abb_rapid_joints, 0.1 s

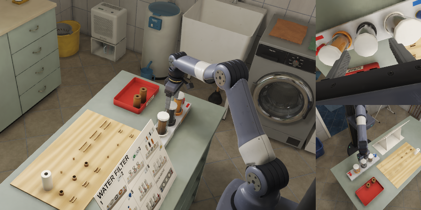R joints 35 55 53 0 72 147, 545 -344 174, 0 0 -100, 3 100 0, 83. Torso joints 592. Base. Camera 155 884 1198, 27 -72 -64, -90 -43 10
MoveAbsJ [35.3,55.2,52.6,-0.1,72.1,146.6], vmax, fine, tool0;
g_MoveTo 82.8;
Set_torso [591.7];
Set_base [0.0,0.0,0.0];

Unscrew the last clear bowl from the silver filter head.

MoveAbsJ [32.0,50.7,58.5,0.0,70.7,157.6], vmax, fine, tool0;
g_MoveTo 79.8;
